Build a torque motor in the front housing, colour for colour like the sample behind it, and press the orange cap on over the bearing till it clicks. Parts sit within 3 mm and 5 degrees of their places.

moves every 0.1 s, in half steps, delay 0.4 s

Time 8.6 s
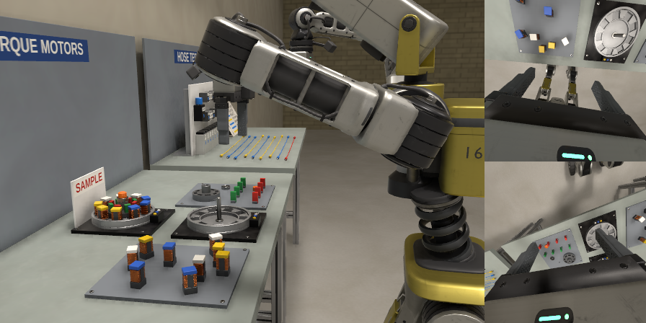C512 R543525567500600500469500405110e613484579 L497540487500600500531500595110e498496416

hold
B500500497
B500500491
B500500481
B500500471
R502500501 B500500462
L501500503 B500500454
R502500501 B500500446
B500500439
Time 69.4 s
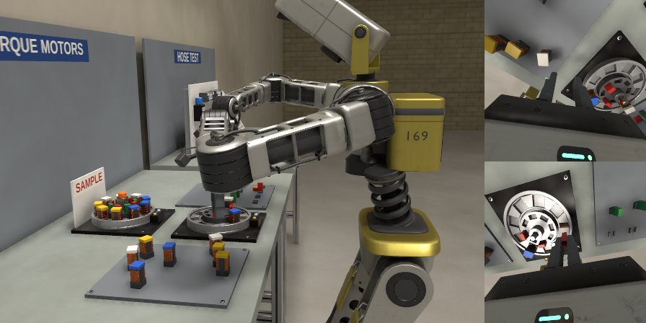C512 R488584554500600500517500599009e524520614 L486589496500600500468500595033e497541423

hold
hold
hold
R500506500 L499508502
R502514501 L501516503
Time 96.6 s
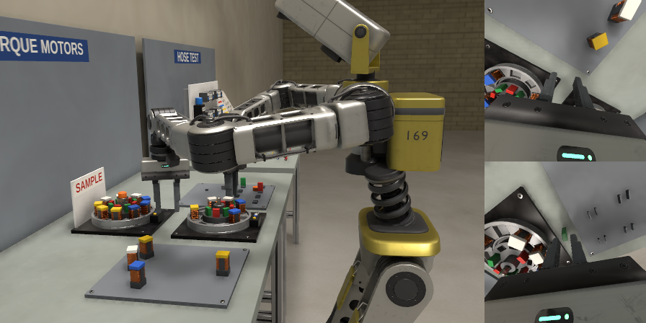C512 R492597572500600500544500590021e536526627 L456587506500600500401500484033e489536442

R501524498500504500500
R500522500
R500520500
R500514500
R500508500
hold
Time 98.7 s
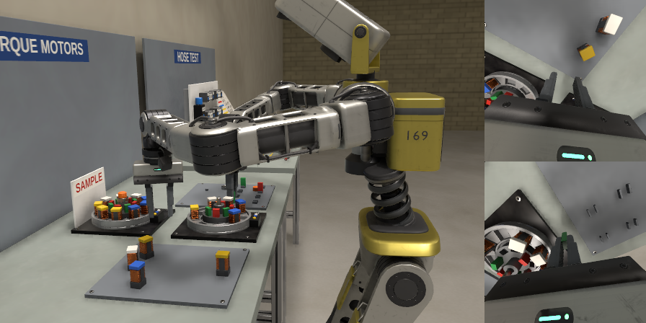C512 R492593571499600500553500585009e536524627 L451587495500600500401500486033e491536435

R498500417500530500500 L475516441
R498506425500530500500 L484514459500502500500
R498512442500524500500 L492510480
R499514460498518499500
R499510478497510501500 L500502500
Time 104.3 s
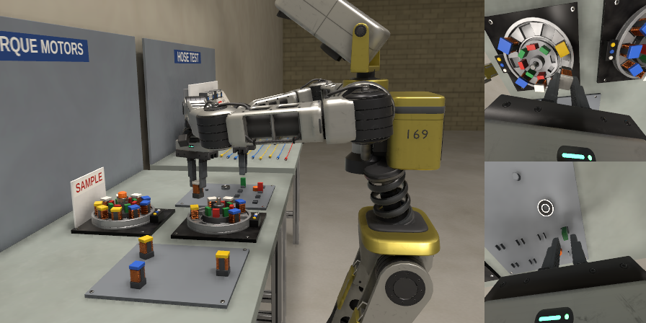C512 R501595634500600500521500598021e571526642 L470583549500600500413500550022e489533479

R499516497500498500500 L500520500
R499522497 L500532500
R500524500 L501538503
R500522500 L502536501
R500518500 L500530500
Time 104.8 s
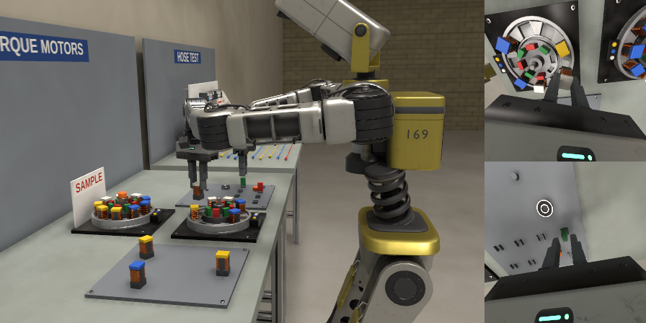C512 R501597634500600500520500598021e571526642 L470586548500600500413500550022e490534479

R500514500 L498524499
R500508500500500500479 L500518500
R500504500 L500514500
L500514500
L500510500
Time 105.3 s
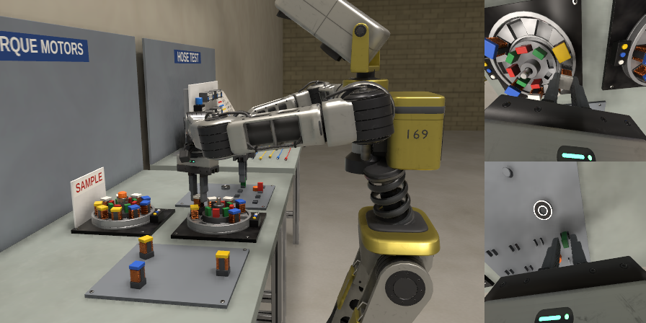C512 R501602634500600500520500598021e570527642 L470595549500600500413500550022e490538479

L500504500
L500500500
hold
hold
R500486500 L500502500500500500514
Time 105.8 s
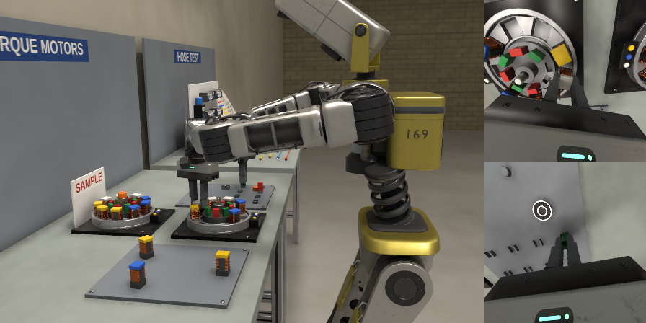C512 R501602634500600500520500598009e570527642 L470598549500600500413500550022e491540480

R500470500500498500500 L500502500500500500505
R498452499500494500500
R498444493500490500500 L500498500
R494446475500488500500 L500490500
R488460454500484500500 L500480500
R484476435500482500500e471486492 L499462497
R484488429501482498500 L499446491500500500506
R482494429500482500500 L493448464500498500500
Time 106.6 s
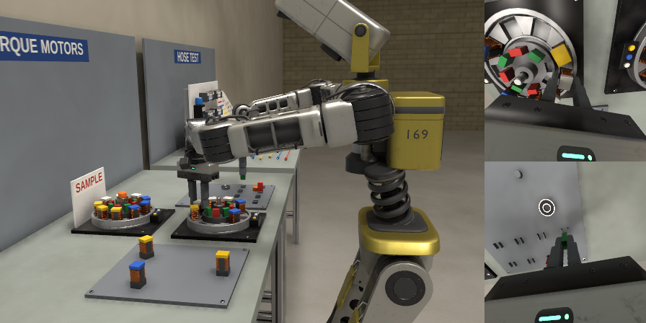C512 R500592633499600500515500599009e571525642 L470598549500600500413500550027e490539480

R482496427500482500500 L486462434500496500500
R482496427500482500500 L479482411501496498500
R482494427500484500500 L478498402501494498500
R482494427498484499500 L479506400500494500500
R482496427498482499500e452492480 L481506401498494499500
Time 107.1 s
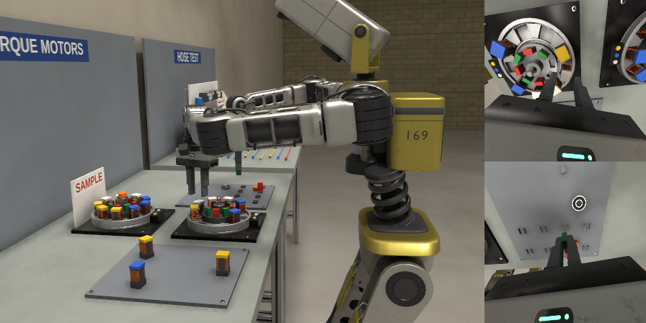C512 R496587615500600500498500600009e562523640 L469586543499600500413500549033e488534472

R482496427500482500500e448486474 L481504401498494499500
R482494427500482500500 L479504400500494500500
R482494429499482502500 L479506400501494498500
R482496429499482502500 L478504402499494497500
R482496429500482500500 L480504403498494499500
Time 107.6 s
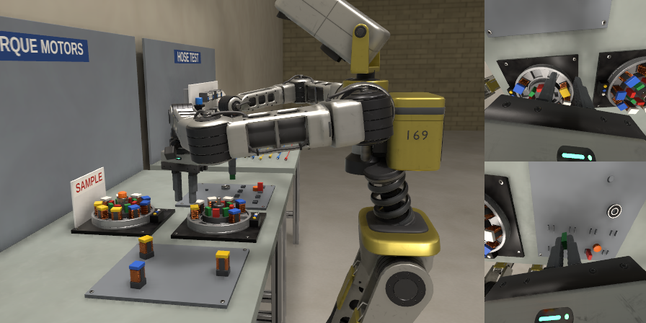C512 R491586595500600500482500598009e549521635 L463586517500600500410500544033e488535447

R482494427498484499500 L479504400500494500500
R482494427498484499500 L479506400500494500500
R482494427500482500500 L478506402500492500500
R482496429500482500500 L478504402
R482498429500482500500 L479504400498494499500
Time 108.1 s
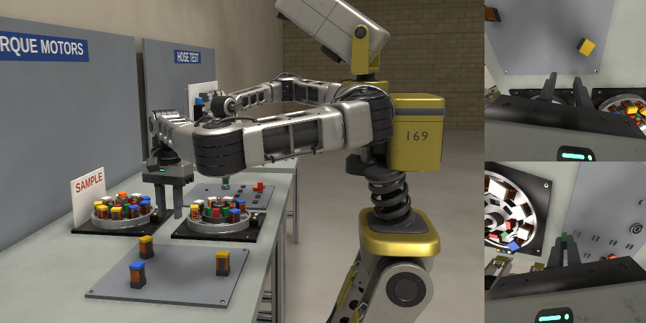C512 R486584576500600500466500594009e535520626 L458587490500600500408500539033e495535426

R484502434499482502500 L481508407498494499500
R486508441499482502500e465498453 L483512418500494500500
R488512454500486500500 L487516439500494500500
R492512468500490500500 L489516456
R495510484 L495512477497498501500
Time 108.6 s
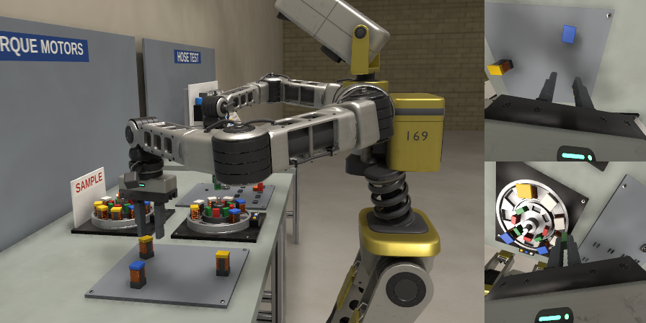C512 R482583556500600500451500587009e523520613 L452588464500600500406500534033e504535412

R497504497499498502500 L498506493499498502500
hold
R502500501
hold
hold
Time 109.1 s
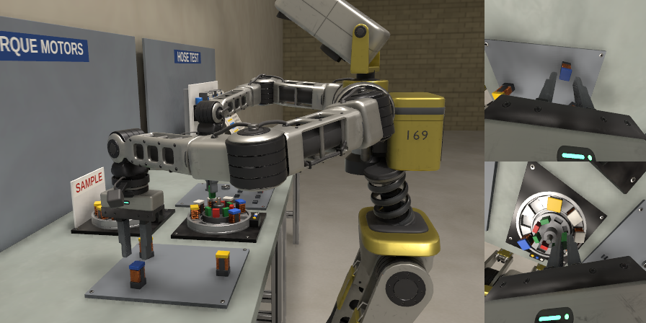C512 R479586547500600500443500582009e518521607 L449592451500600500405500530033e507535409

R499508502 L500506500
R499516502501498498500 L499514502
R500524500 L500524500
R500528500 L500526500
R500528500 L500524500
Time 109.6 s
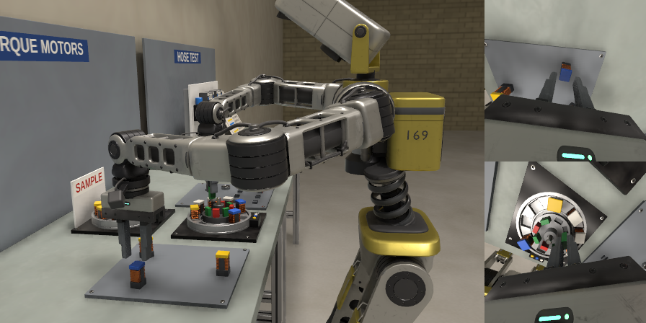C512 R479586547499600500442499582009e519521607 L449592451500600500405500530033e507535409

R500522500 L500520500
R500518500 L500514500
R500516500 L500508500500500500467
R500516500
R500516500
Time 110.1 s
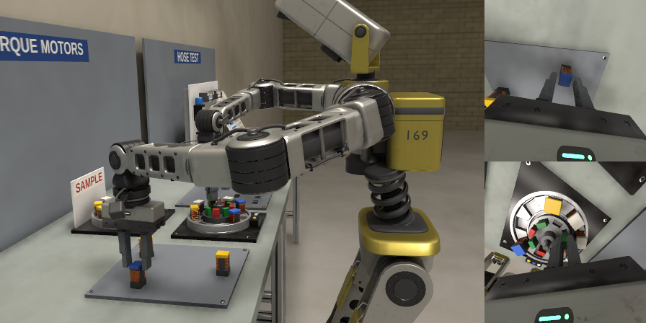C512 R479593547500600500442500581009e518524606 L449598451500600500405500530033e507537409

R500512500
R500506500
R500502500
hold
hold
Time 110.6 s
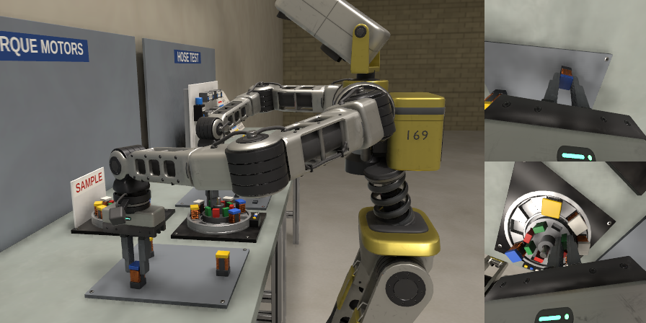C512 R479597547500600500442500581009e518527606 L449599451500600500405500530022e507538409

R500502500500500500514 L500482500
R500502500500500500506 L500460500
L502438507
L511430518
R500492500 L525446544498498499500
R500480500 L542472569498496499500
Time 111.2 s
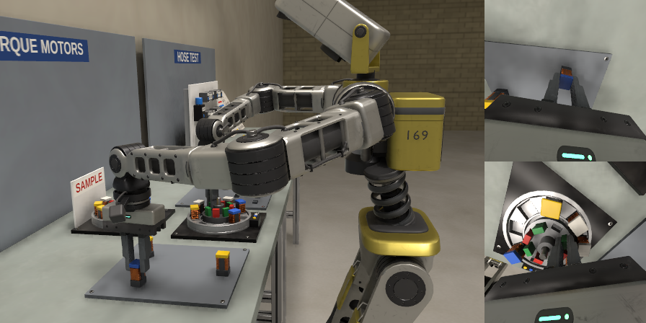C512 R479598547500600501442500581017e518527606 L449596451500600500405500530023e507536409

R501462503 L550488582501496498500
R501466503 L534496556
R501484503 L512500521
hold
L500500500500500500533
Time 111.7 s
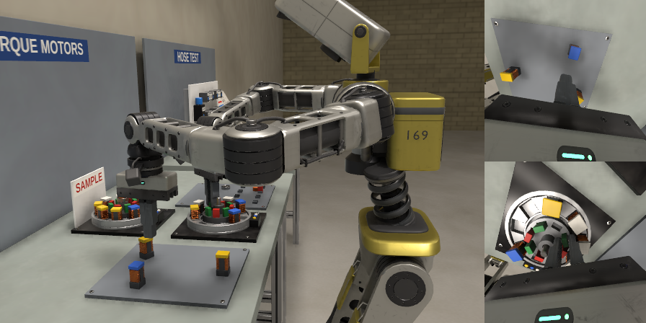C512 R479594547500600500442500581015e518525606 L457584465500600500404500528000e505534411

L487510481
L468524449
L457534427
L454534423500502500500
L467524447
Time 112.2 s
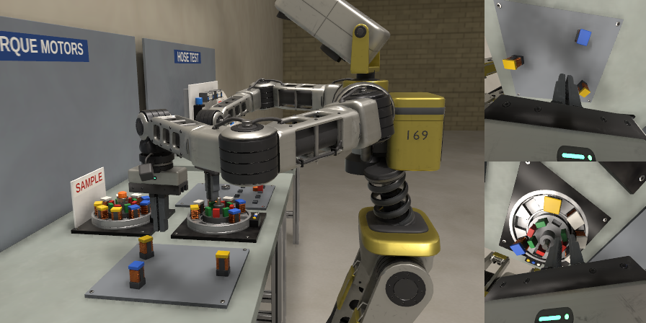C512 R480592548500600500442500581015e518524607 L458585466500600500404500528033e504534412

L485512476
L497504495499500502500
hold
hold
L499502502
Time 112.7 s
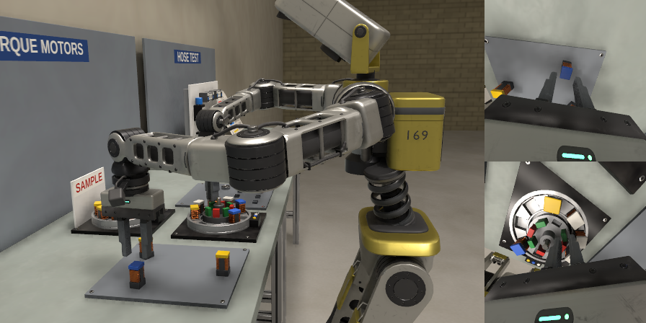C512 R480592548500600500442500581015e518524607 L449592451501600500404501528033e507536409

L499508502
L500516500
L500522500500502500500
L500524500
L500524500
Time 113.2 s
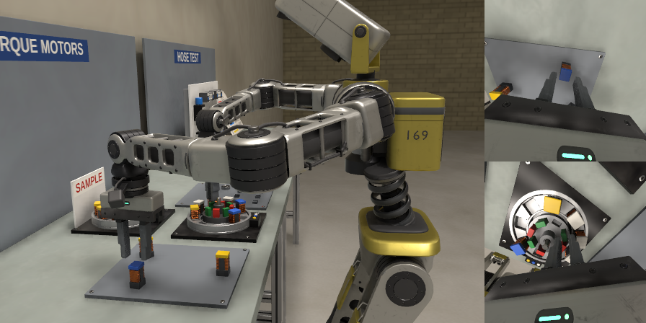C512 R480592548500600500442500581015e518524607 L449593451500600500404500528033e507536409

L500520500
L500514500
L500508500
L500504500
hold
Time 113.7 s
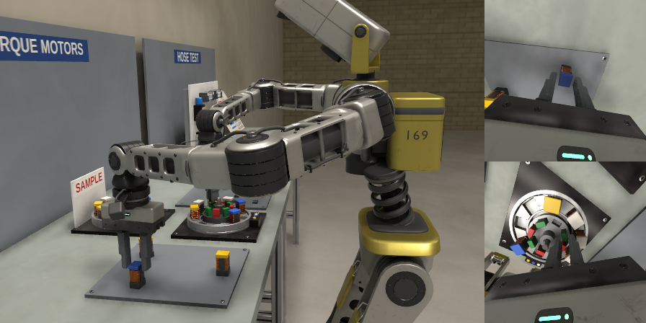C512 R480592548500600500442500581015e518524607 L449598451500600500404500529033e507538409

hold
L500500500500500500467
hold
hold
hold
hold
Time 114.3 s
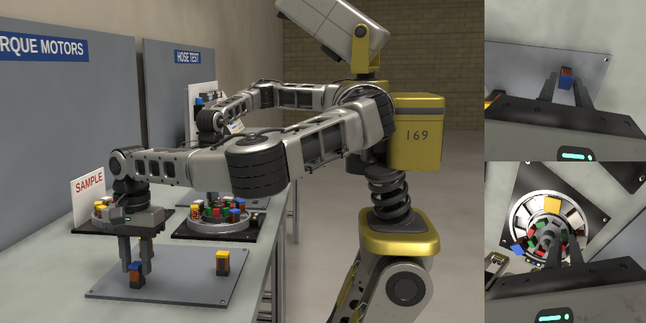C512 R480592548500600500442500581015e518524607 L449600451500600500404500529033e507538410

hold
R505494510500506500506 L500478500
R513488525500510500500 L499456502
R522490541500516500500 L507434511
R529496552500520500500 L516428527500498500500
R532500561500520500500 L532448555500496500500
R533502566500520500500 L549476582
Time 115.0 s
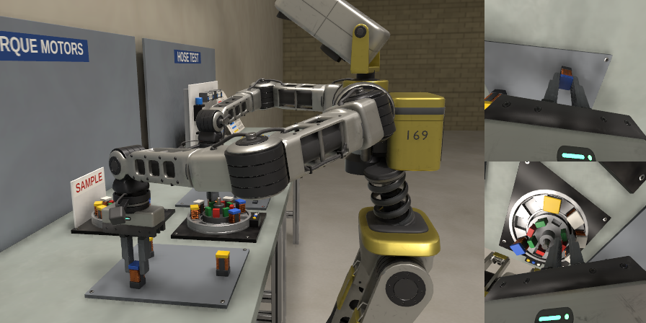C512 R480591549500600501444500583021e520523609 L449597451500600500404500529022e507537409

R535502566500520500500 L557490593500498500500
R537502567500520500500 L557492595500496500500
R537502567501520498500 L557494593501496498500e470498539
R534502568501522498500 L557494593501496498500
R535502566500522500500 L557492593
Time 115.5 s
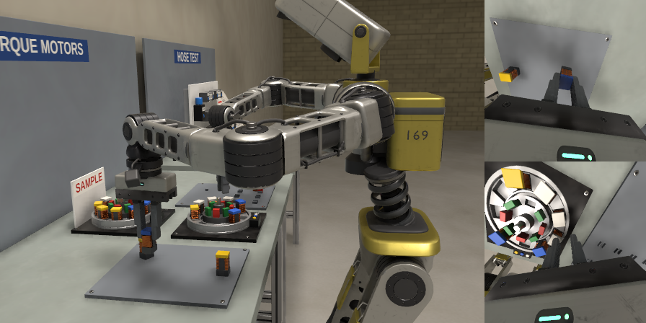C512 R488590564500600500459500591021e532523623 L457585465500600500404500527022e504535412

R537502567500520500500 L559492596500496500500
R535502566500520500500 L557492595
R535502566501520498500 L557494593502496501500
R535502566501520498500e568496525 L557494593
R537502567500520500500 L557492593501496498500
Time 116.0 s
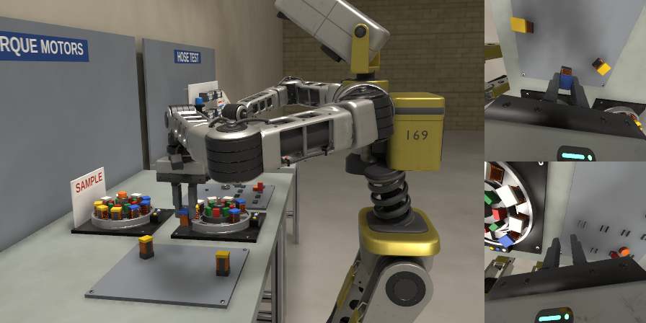C512 R498591582500600500478500598021e549524635 L472583490500600500403500524022e496535425

R537502567500520500500 L555492594
R535504566500520500500 L555494592500496500500
R530508561500520500500 L554498585
R528512554503520499500 L548504577502496501500
R521512543503518499500 L535510560
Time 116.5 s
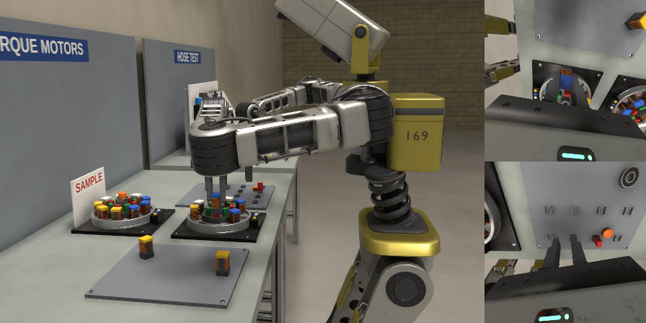C512 R508591600500600500497500600021e568524642 L488581516500600500402500520022e488536447

R515512530500514500500 L524514542
R508508515 L512510521
R503504505500502500500 L504506506
R500502500 L500502500500498500500
hold
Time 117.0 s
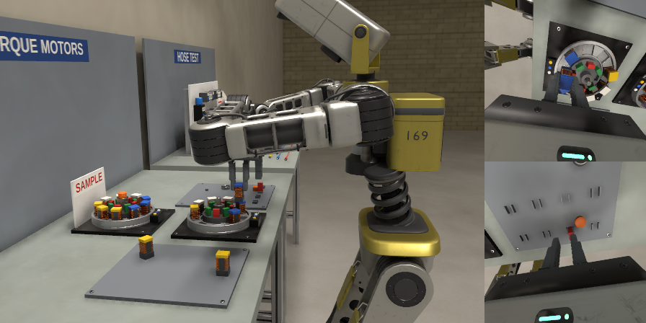C512 R515594615500600500515500599021e581526643 L500582536500600500402500517022e488537466

L500498500500500500500
hold
L500500500
R500508500 L500508500
R500516500 L500520500
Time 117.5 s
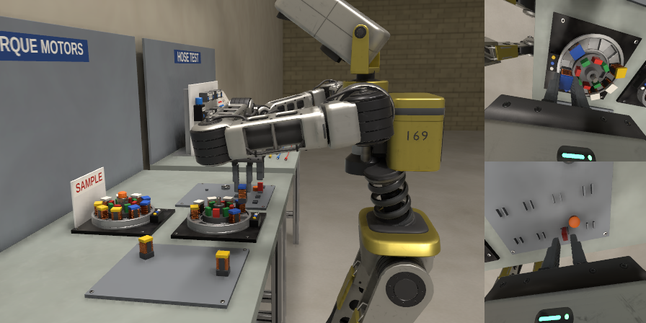C512 R516595616500600500517500599021e581527643 L501584537500600500401500517022e488538467

R500522500 L500532500
R500524500 L500540500
R498522499 L500536500
R500520500 L500530500
R500514500 L502522501
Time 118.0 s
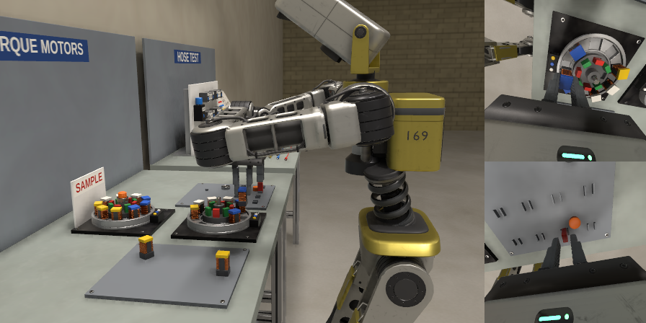C512 R516598616500600500516500599021e580527643 L501588537500600500401500517022e488540467

R500508500500500500479 L502518501
L500514500
L500514500
L500510500
hold
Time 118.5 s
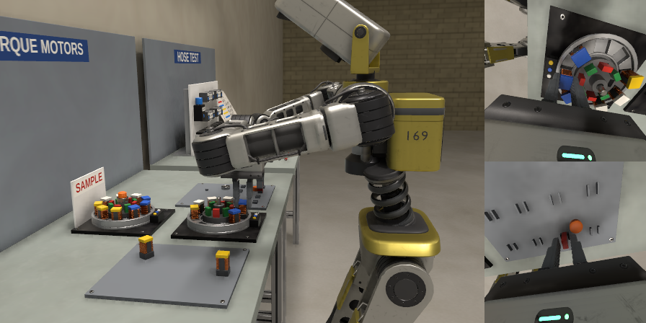C512 R515602616500600500516500599009e579528643 L501595537500600500401500517022e489544466

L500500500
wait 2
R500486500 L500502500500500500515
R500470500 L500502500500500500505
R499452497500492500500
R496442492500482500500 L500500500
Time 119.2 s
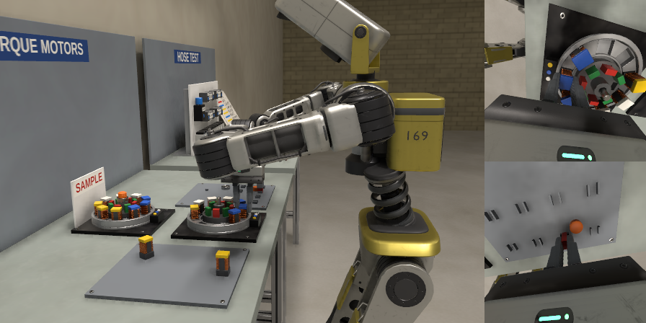C512 R515602616500600500516500599009e579528643 L501598537500600500401500517022e489545466

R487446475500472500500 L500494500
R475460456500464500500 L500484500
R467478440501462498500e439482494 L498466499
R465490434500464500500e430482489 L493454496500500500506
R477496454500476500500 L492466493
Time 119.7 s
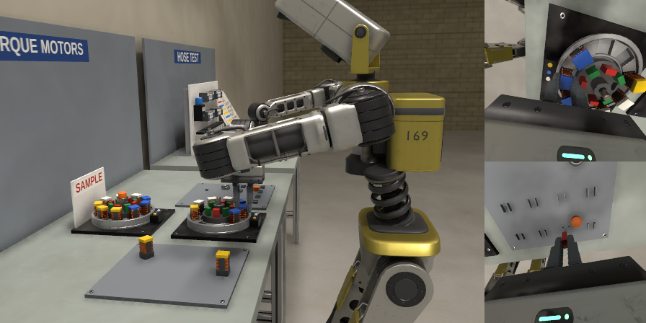C512 R514590614500600500504500600010e580526643 L501597537500600500401500517027e489545466

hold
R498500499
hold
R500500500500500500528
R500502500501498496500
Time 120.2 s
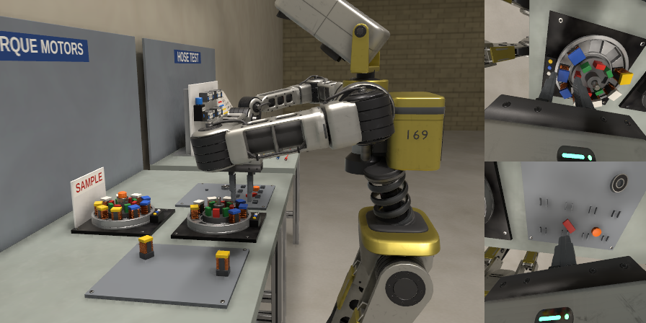C512 R508587601500600500479500598000e567523641 L500590536500600500401500517033e488541466

R499506502502494488500
R497510501504488480500
R496514501506484477500
R496516501508484475500
R495518503509484473500
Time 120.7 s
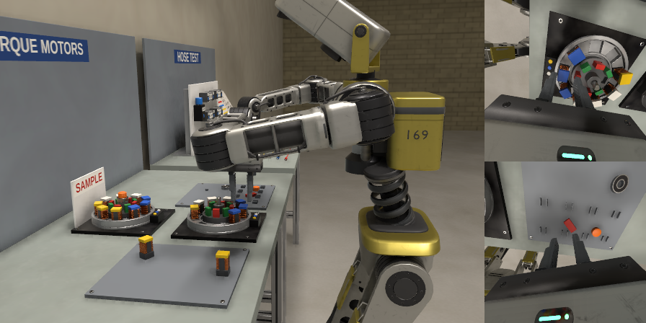C512 R508587602504600501477500597028e565523641 L500590537500600500401500517033e488541466

R492520504511484472500
R495520503511484472500
R497520503511484474500
R499520504512482477500
R501520504513482475500
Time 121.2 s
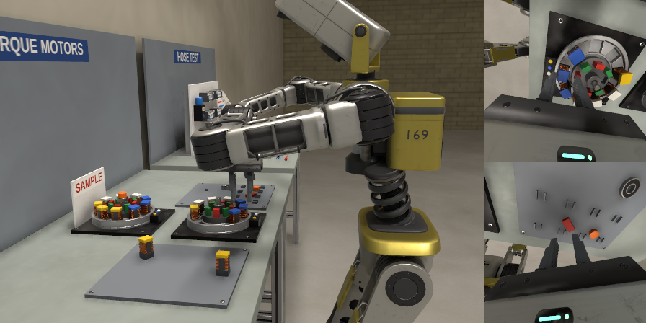C512 R506592602527596511463500593028e550523636 L500590537500600500401500517033e488541466

R503518505515484475500
R503514505513486479500
R501510504512488483500
R501508503508492490500
hold
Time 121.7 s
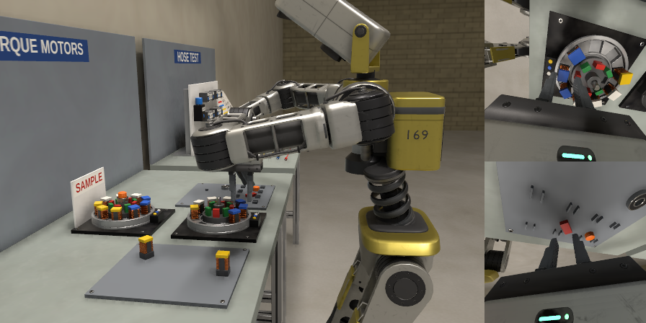C512 R506597603546585527449500586028e536526627 L500590537500600500401500517033e488541466

R502504501
R500502500500500500500
hold
hold
R500502500
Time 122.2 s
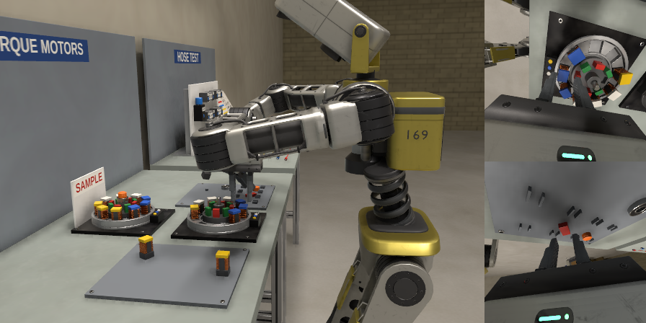C512 R506599604551579535444500583028e532528624 L500590537500600500401500517033e488541466

R499508502500498500500
R501514503500496500500
R501518503
R501518503500498500500
R499516502
R500514500
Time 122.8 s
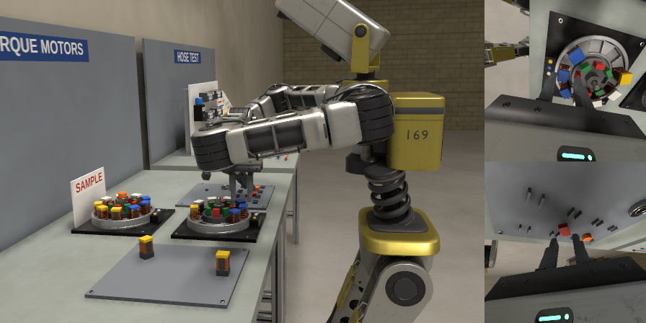C512 R506600604551579535443500582028e532529624 L500590537500600500401500517033e488541466

R500510500
R500506500
hold
hold
R500500500500500500472
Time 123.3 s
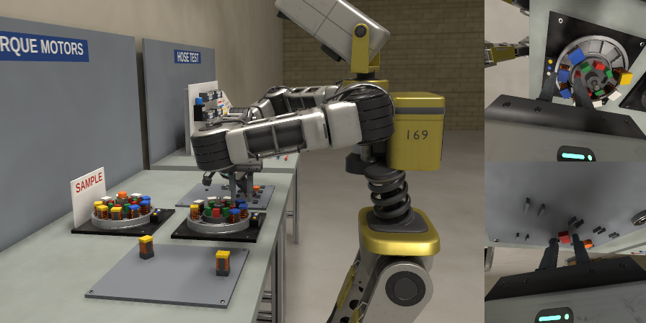C512 R507605604550579536442500582028e532530623 L500590537500600500401500517033e488541466

hold
hold
hold
hold
hold
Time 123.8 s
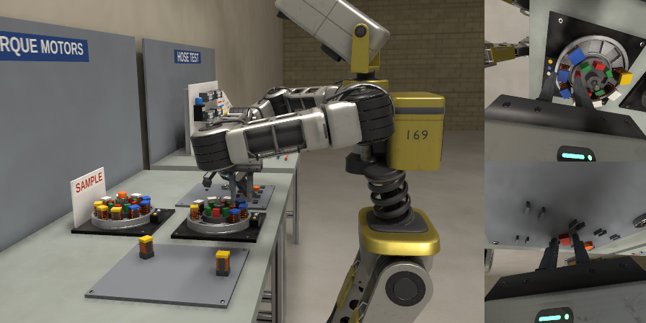C512 R507605604550579536442500582017e531531623 L500590537500600500401500517033e488541466

R500496500
R500490500
R500482500
R500478500497500501500
R499482497494500506500
R497486497489500515500
R495490496484500522500e536482531
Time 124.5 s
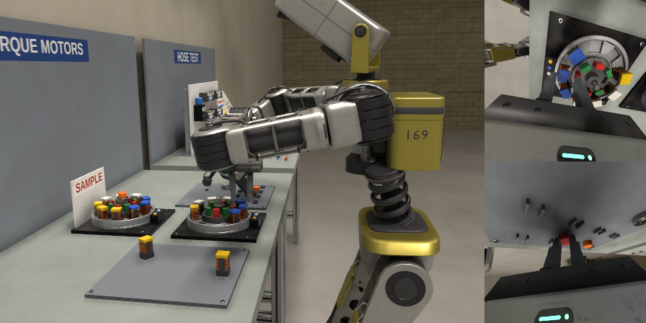C512 R507603604550579536442500582017e532530623 L500590537500600500401500517033e488541466

R495492496480500527500e545484534
R495494496479500531500e555490537
R493492496477500530500
R494490494477500530500
R494490494479500531500
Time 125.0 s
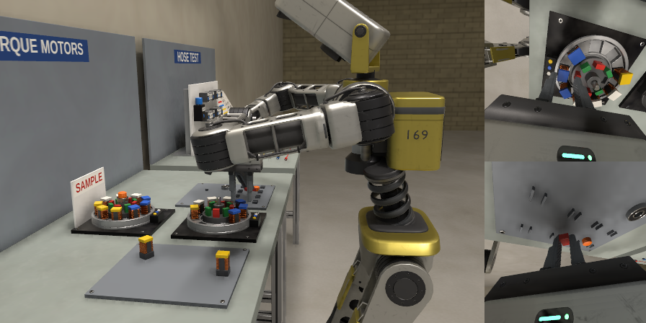C512 R506600603537589526442500581017e540526630 L500590537500600500401500517033e488541466

R496490492479500531500
R496490492478500528500
R499492491478500528500
R501492492477500530500
R501494492477500530500
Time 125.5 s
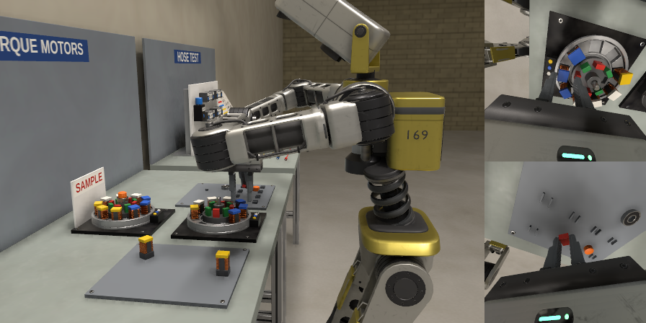C512 R504597602509599507442500581017e556525638 L500590537500600500401500517033e488541466

R503496491477502530500
R503498491477500530500
R503500491479500531500
R501502490479500531500
R501504492477500530500
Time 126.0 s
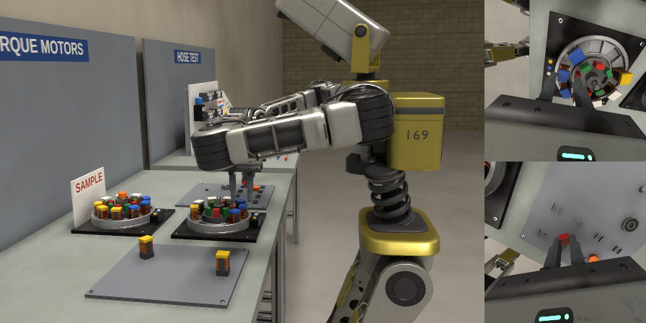C512 R504595600481597486442500582017e575527643 L500590537500600500401500517033e488541466

R498506493477500530500
R498506493477500530500
R498504493477500530500
R496502494478500528500
R497502497481500525500
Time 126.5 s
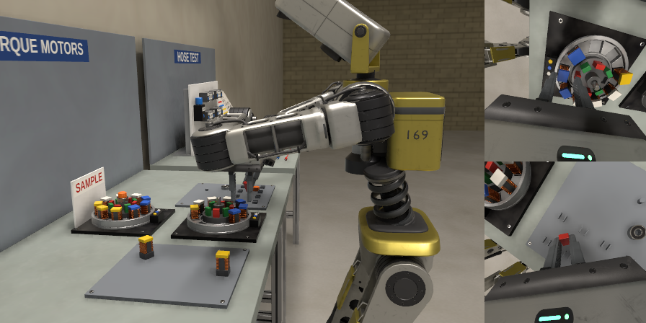C512 R504596597455583468442500581017e592528643 L500590537500600500401500517033e488541466

R496502499487500521500
hold
R500502500499500504500
R500502500
hold
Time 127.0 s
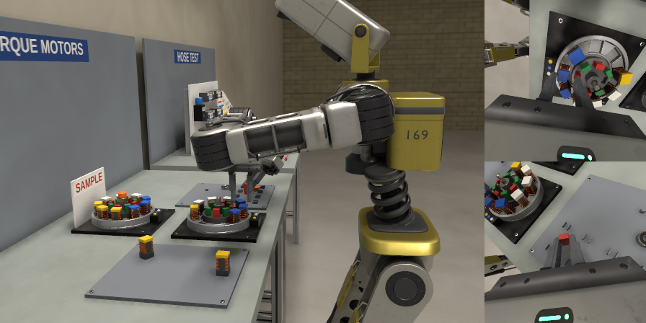C512 R504597596437563454442501581017e598528641 L500590537500600500401500517033e488541466

hold
R500508500
R500516500
R500518500
R500512500
R500508500
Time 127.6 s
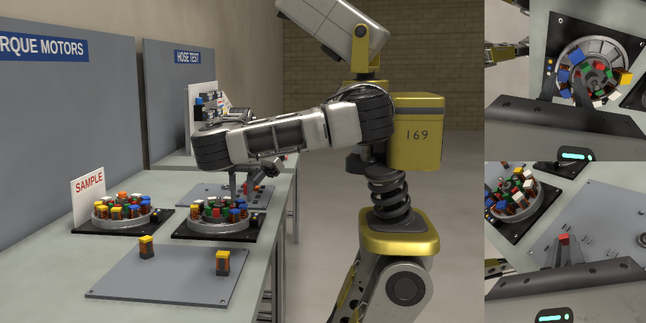C512 R503597596436562454442500581017e598528642 L500590537500600500401500517033e488541466

R502508501
hold
R500502500500500500514
R498500499500500500511
hold
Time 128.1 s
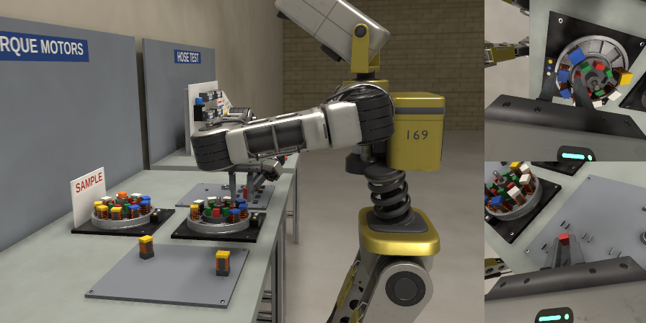C512 R503601596436562454442500581017e596529642 L500590537500600500401500517033e488541466

R500500500
hold
hold
R502494501
R503486503
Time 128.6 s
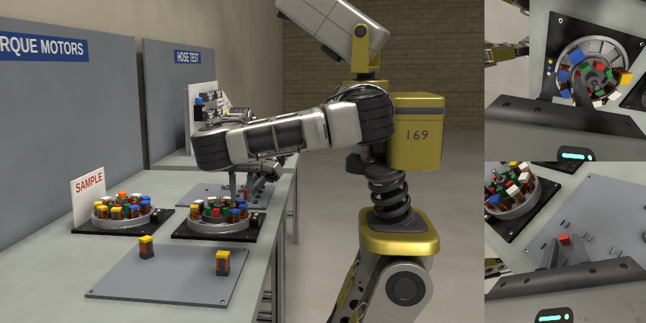C512 R503602596436562454442500581028e596529642 L500590537500600500401500517033e488541466

R503474503
R504468501501498498500
R504476499504492495500
R503488499506484494500
R503494497510476491500
R505494497510470489500
R505496497513468487500
